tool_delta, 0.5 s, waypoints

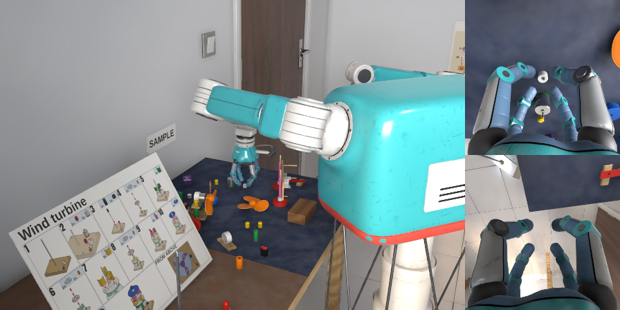R 374 528 1430, 0 100 -1, -16 0 99, 37, tips 0 -25 123, 25 0 123, 0 25 123, -25 0 123. L 34 665 1441, -1 100 0, 52 1 -85, 30, tips 0 22 123, 22 0 123, 0 -22 123, -22 0 123. Base. Camera 689, 0 37 93, 100 1 0

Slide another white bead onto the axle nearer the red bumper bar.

R500500500500500500501t500500500i500500500m500500500r500500500 L500500511500500500484t500492500i491500500m500510500r509500500 B500500500
